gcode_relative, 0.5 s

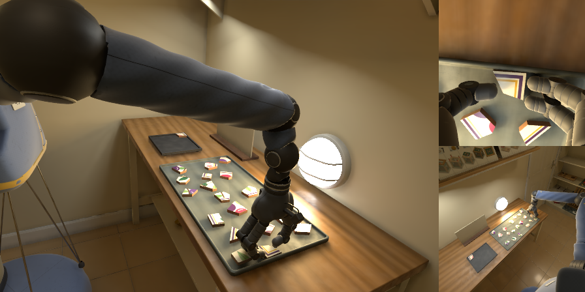R 800 -570 16, 0 0 -100, -98 -21 0, 39, tips 0 -32 159, 15 30 160, -15 30 160. Base. Camera 472 -1061 519, 32 87 -37, 95 -31 7

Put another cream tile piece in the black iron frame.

G91 G1 X0.0 Y-1.0 Z0.7 A0.0 B0.0 C0.0 S37.2
M100 (thumb) 0.0 2.9 0.0
M100 (index) 0.0 -2.4 -0.4
M100 (middle) 0.0 -2.0 -0.8
